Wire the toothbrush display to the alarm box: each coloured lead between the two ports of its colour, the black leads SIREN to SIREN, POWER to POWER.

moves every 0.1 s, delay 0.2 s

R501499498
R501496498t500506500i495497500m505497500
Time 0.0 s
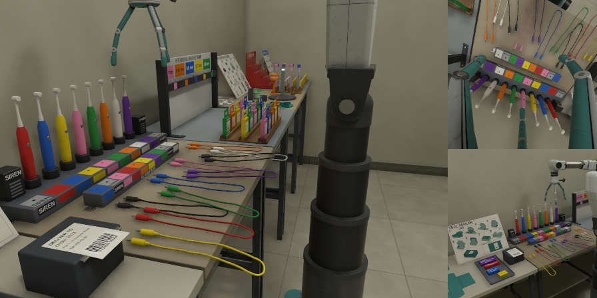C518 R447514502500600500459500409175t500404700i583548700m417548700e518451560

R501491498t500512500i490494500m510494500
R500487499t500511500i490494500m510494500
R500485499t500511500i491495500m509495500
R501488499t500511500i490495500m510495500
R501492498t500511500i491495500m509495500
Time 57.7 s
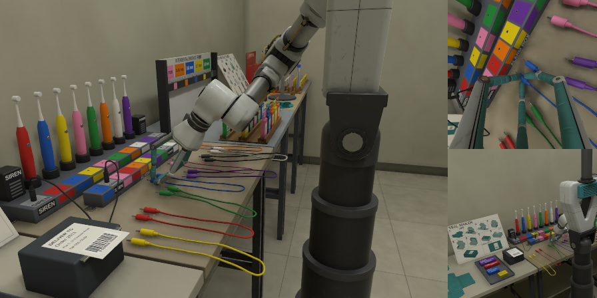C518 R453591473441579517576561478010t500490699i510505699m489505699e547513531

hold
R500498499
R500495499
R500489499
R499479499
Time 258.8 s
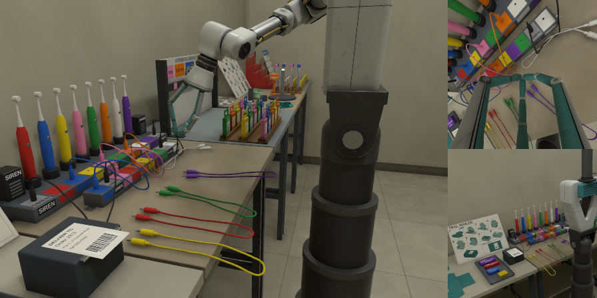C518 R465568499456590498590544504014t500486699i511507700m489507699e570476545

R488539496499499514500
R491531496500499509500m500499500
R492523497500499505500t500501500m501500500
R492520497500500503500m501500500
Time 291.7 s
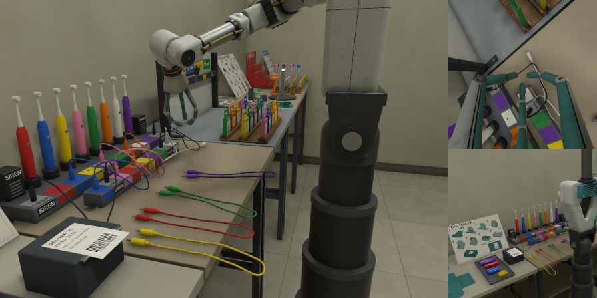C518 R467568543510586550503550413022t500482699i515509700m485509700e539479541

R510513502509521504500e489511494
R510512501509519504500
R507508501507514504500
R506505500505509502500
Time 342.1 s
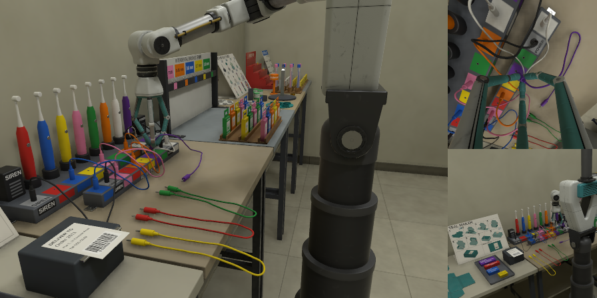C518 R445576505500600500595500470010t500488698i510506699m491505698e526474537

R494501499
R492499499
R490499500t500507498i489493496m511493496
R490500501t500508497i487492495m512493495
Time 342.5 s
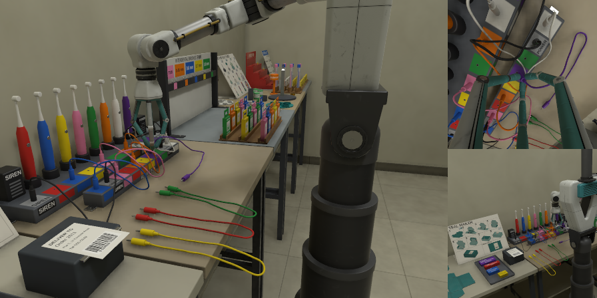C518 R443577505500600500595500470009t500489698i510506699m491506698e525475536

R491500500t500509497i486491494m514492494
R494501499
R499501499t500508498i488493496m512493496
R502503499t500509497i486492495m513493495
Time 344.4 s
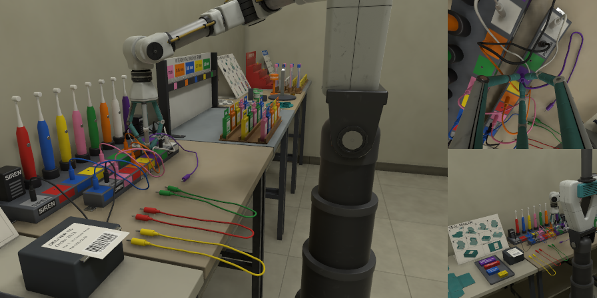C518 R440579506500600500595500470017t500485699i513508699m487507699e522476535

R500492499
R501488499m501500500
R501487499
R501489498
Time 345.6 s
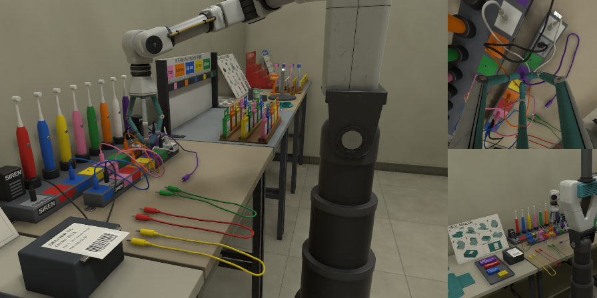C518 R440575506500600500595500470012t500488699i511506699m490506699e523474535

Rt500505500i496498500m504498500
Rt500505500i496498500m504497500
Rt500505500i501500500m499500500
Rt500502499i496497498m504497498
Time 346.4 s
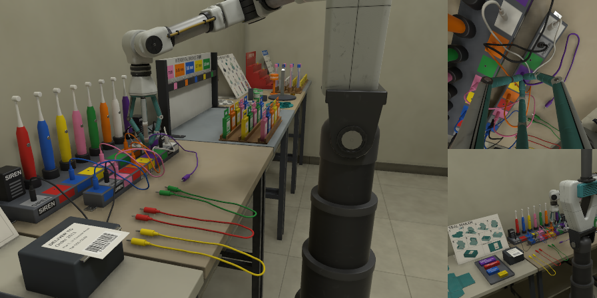C518 R440575506500600500595500470001t500495698i508504699m493503699e523474535

hold
R501499499
R501502499
R501505499
R502509498
R502514498
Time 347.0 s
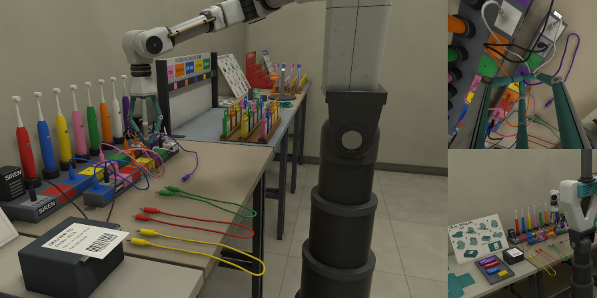C518 R440575506500600500595500470000t500496698i508503699m493503699e523474535

R502515499
R503516499
R504514499t500507498i489495497m510495497
R504515499t500506498i491496497m509496497
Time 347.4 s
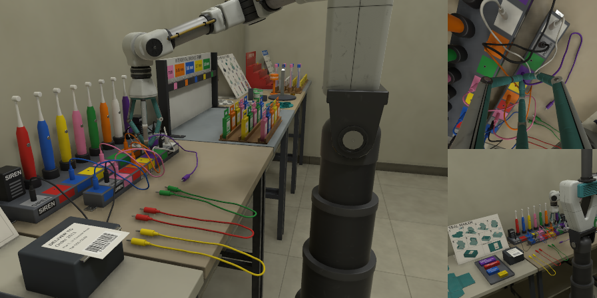C518 R440576506499600500595501470001t500495698i508503698m493503698e523475535

hold
hold
R503511499
R503507499
R503506499
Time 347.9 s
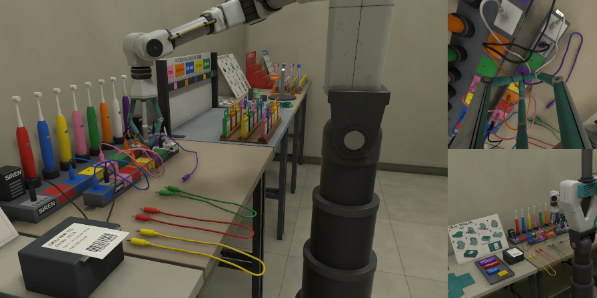C518 R440577506499600500595501470002t500494699i508503697m493502697e523475535

R503505499
R503504499t500507498i489495497m510496498
Rt500508498i488495497m511495497
Rt500509497i486494496m513494496
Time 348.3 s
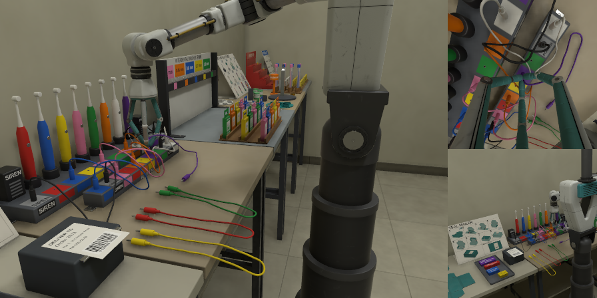C518 R440577506499600500595501470002t500495699i508503698m493503698e523475535

R503505499t500510496i485493495m514493495
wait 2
R503502499t500505498i490496496m509496497
R503499499t500495500i500501499m499502500
Rt500489501i506505501m493506501e501496501
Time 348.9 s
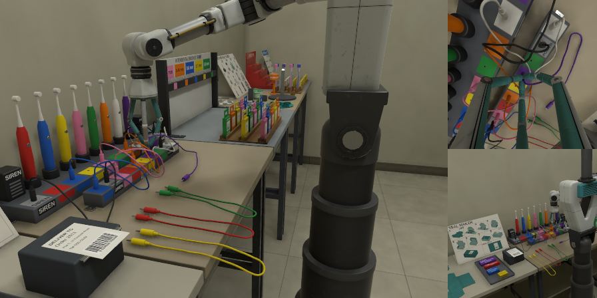C518 R440576506500600500595501470001t500495699i508503699m493502698e523475535

R502498499t500489501i508506501m492507501
hold
Rt500498500i502502500m498501500
R501498498
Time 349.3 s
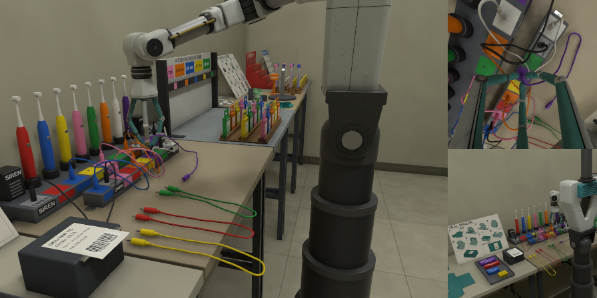C518 R440576506500600500595500470022t500483699i515508699m485509699e523474535

R501497498
R501492498499501500500
R501484499499503500500
R500470499498507500500
R500456499498510501500
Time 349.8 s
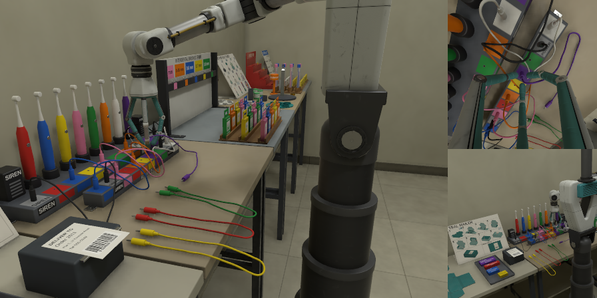C518 R441573506500600499595500468022t500482699i515509699m485509699e523473535

R502445499497514501500
R504442499496517500500
R507452498495520499500e512483506
R508466497494521498500e511487505
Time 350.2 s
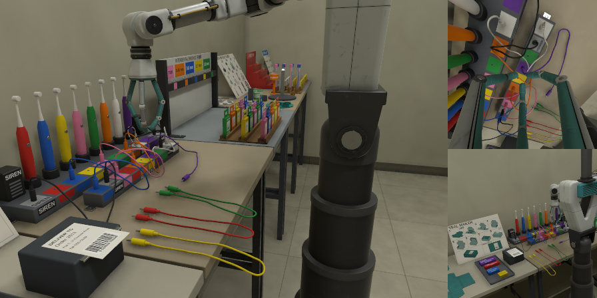C518 R441555506498600495588499452022t500482699i515509699m485509699e527468538

R511482495494522498500e514493506
R512492495494522498500e515499506
R514499495494522498500e515501506
R513499496494522497500
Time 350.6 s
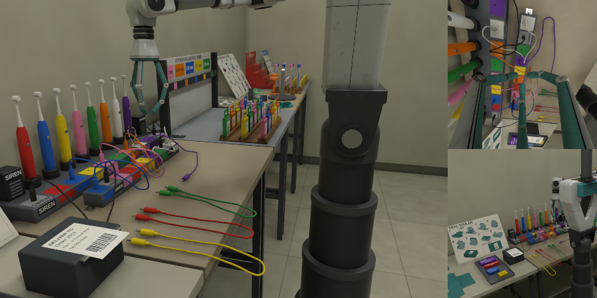C518 R444549504498599489572493431022t500482699i515509699m485509699e532464540

R514500495494522497500
R513499495494522498500
R514500495494522498500
R514500495494522498500
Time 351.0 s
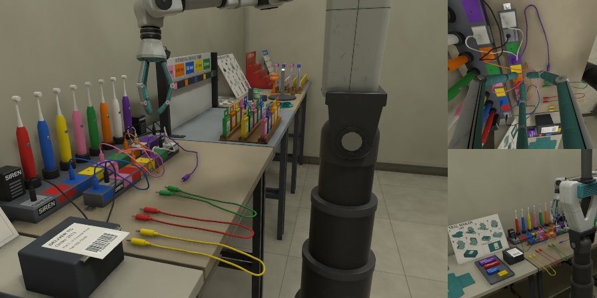C518 R448549503498598483554487417022t500482699i515509699m485509699e537464542

R514500495493522497500
R514500495493522497500
R514501494494522498500
R514500494494522498500
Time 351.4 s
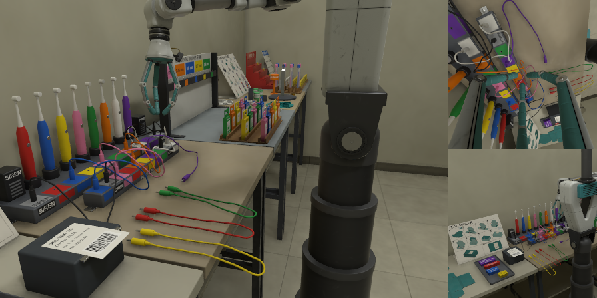C518 R453550501495597476530479407022t500482699i515509699m485509699e544466544

R515500494494522498500
R514500494493522497500
R515501495493522496500e520498503
R515501494493521495500
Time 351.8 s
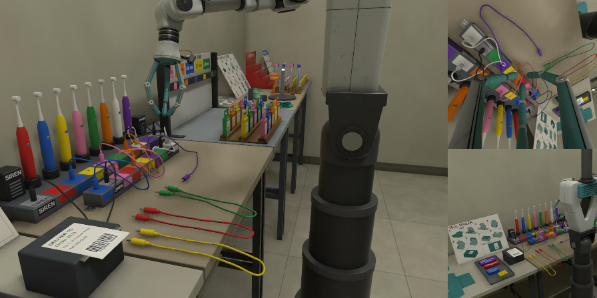C518 R458550499490595470500470405022t500482699i515509699m485509699e552467545

R516501494493521495500
R516502494492520494500
R516503494492520494500
R516502494492520493500
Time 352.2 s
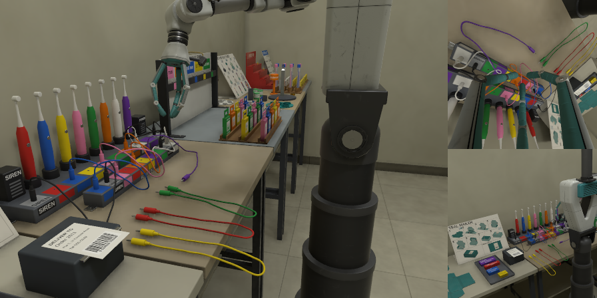C518 R462551497488593466478464410022t500482699i515509699m485509699e558466546

R516502493492521493500
R516502494492521493500
R516504494492520493500
R515507495492520493500
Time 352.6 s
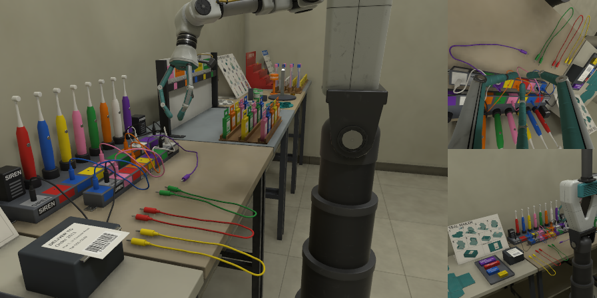C518 R467552495486590460453458422022t500482699i515509699m485509699e565467546

R513511495491520493500
R511514496491520492500
R510518496491519491500
R509521497491519491500
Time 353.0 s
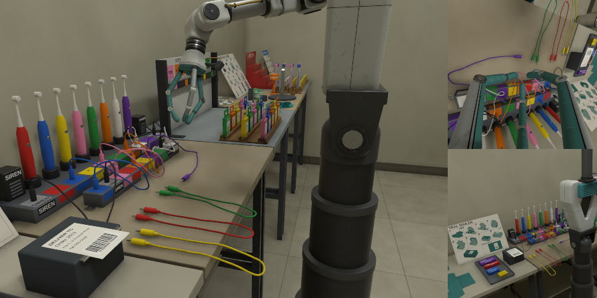C518 R472555493483587454433456441022t500482699i515509699m485509699e570468546

R508524497491519491500
R508525497491519491500
R508525497491519490500
R507525497491518490500
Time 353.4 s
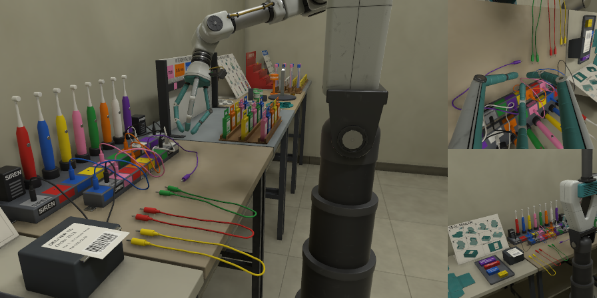C518 R474563492482584449417459463022t500482699i515509699m485509699e572469546

R507524497491517491500
R506521497492516492500
R505516498494513494500
R504510498496509496500
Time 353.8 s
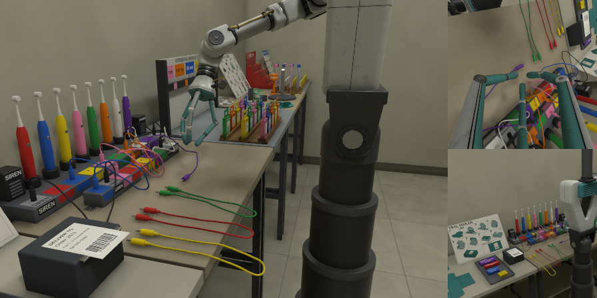C518 R476572491480580443407466486022t500482699i515509699m485509699e572471546

R503505498
hold
hold
hold
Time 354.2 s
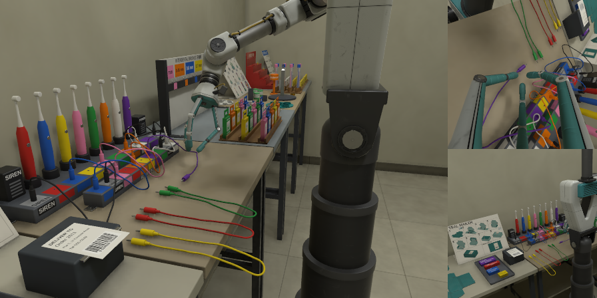C518 R477575491478579442405469494022t500482699i515509699m485509699e572472546

R500503496
R499508491
R496517484e484505500
R493524478
R492527475501500500500
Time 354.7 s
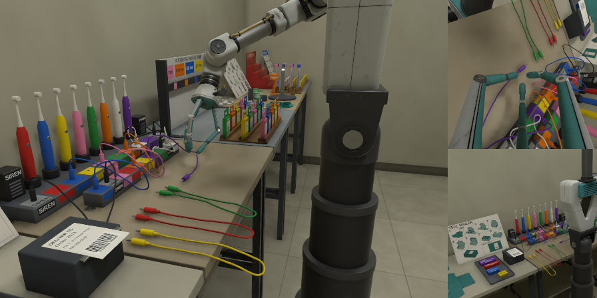C518 R477577490478579442405469494022t500482699i515509699m485509699e570473546

R493527476
R496522481
R497516486
R498512491
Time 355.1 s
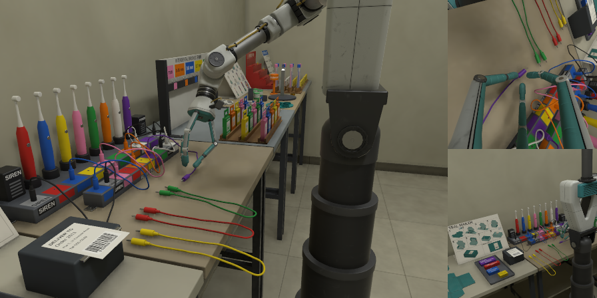C518 R474587481479579443405470494022t500482699i515509699m485509699e562477545

R499509493
R499505495
R500502497
hold
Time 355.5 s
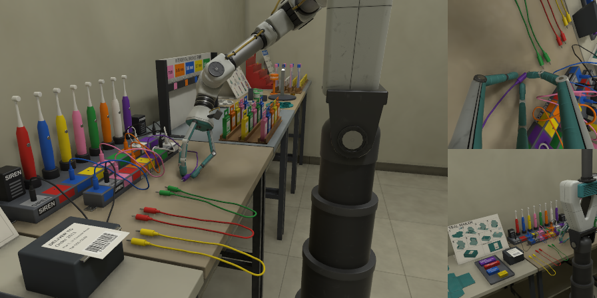C518 R473591479478579443405469494022t500483699i515509699m485509699e559479545

Rt500501500i498499500m502499500
Rt500503500i496497500m503498500
Rm503498500
Rt500503501i497498500m503498500
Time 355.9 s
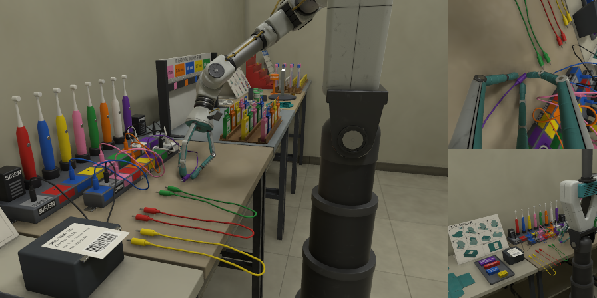C518 R473591479478579443405469494019t500484699i514508699m486508699e559479545

Rt500501500i496498499m504497499
Rt500503499i494497498m506496498
hold
Rt500505499i494497498m507495498
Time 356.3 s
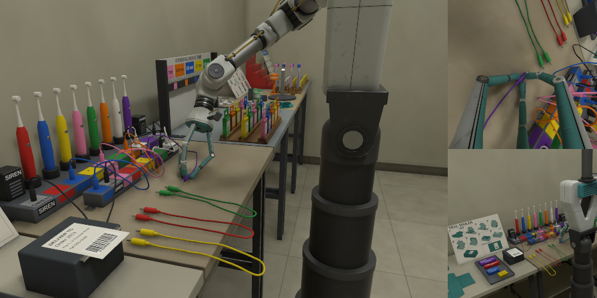C518 R473591479478579443405469494012t500487699i510506699m489507699e559479545

hold
hold
hold
hold
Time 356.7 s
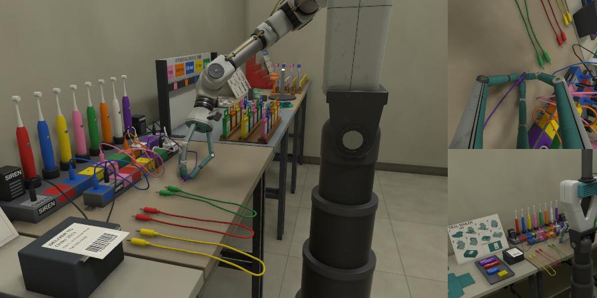C518 R473591479478579443405469494010t500488699i509505698m490507700e559479545

R501499498i496498499m506494497
R501495499
R501488499
R501476499i499500500m505494497
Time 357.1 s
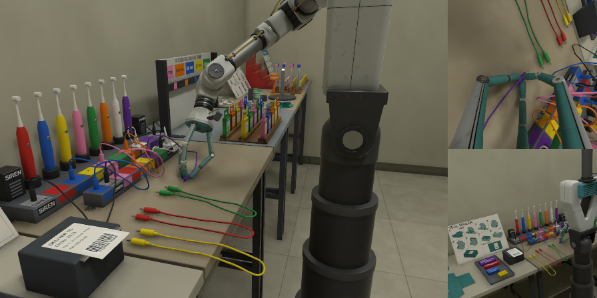C518 R473591479478579443405469494009t500488699i508504698m490507699e559479545

R501463498t500504499i502501501m504495498
R500453498m503494498
R500449498500501500500
R499453500500505500500
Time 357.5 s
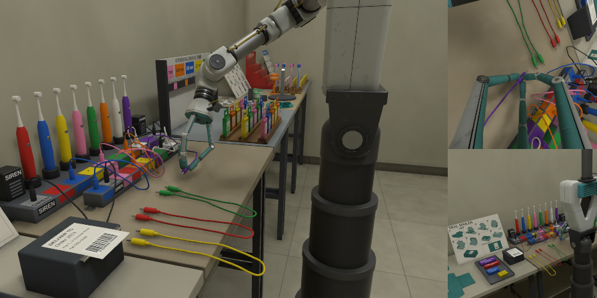C518 R473581479478579443405469494010t500488699i508504698m490507699e564475546

R498462502499511500500i497499499m504495498
R496477505499517500500
R494489506500521500500i499499499m503495498
R494497507500522501500
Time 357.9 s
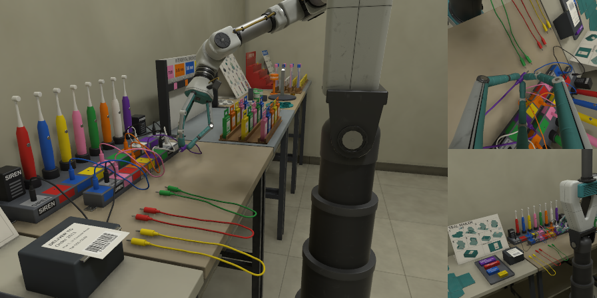C518 R471567481470579446405469508009t500488699i507504698m490506699e572471546

R494499506500523501500
R494500506500523501500
R494499505500523501500t500504498i501500500
R494500505499523501500
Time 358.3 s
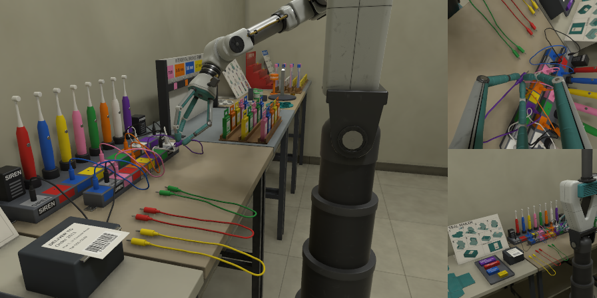C518 R468566484458579455410469530009t500488699i507504698m490506699e577471545

R494500504499524501500
R494500504500524501500i498499500m504495499
R493499503500524502500
R493499503500523502500i499500500
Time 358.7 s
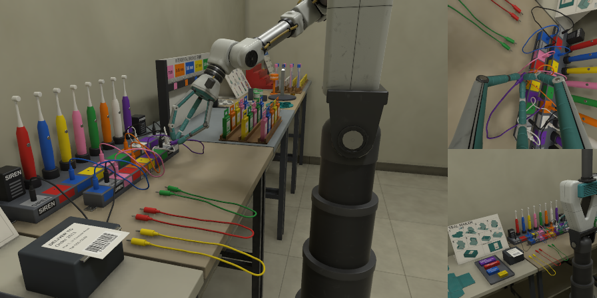C518 R465567487447579468422469554010t500488699i507504698m489507699e579473545

R492499504499523502500
R492498505499523501500e492506500
R492499505500524501500e488508500
R492499505500524501500e485509500
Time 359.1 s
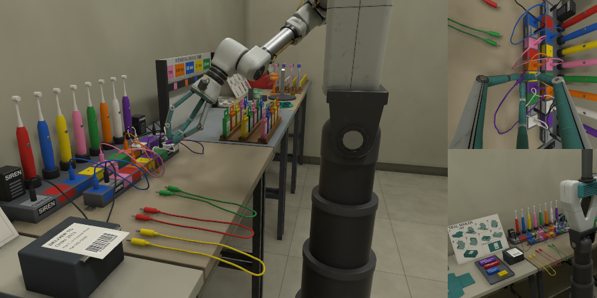C518 R462567490439578484440468573009t500488698i507504698m489507700e578476545

R492500505500524501500
R491499505500523501500
R490500505500523501500
R489502506500523501500
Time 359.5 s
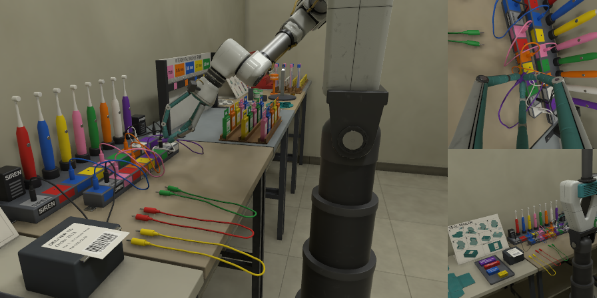C518 R459567494437577501463468587009t500488698i507504698m489507700e571480545

R487508506500522501500
R484520507500516501500
R481530506501509500500i501499500m505495497
R484532505e482514495
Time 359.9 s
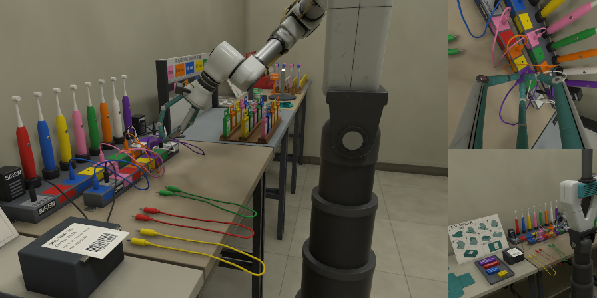C518 R454570497438577517486468594009t500488698i507504698m489507700e562487543

R489524503
R495513501
hold
R500500499
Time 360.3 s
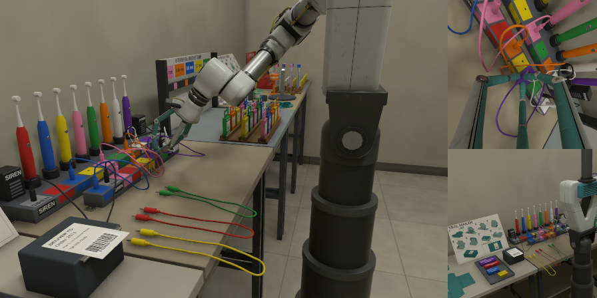C518 R449580499439577520489467594009t500488699i508503698m490507699e556491542

hold
hold
R498501499t500507498i494497498m507492497
R497504500t500508497i493497497m508491496
R497506500m509491496
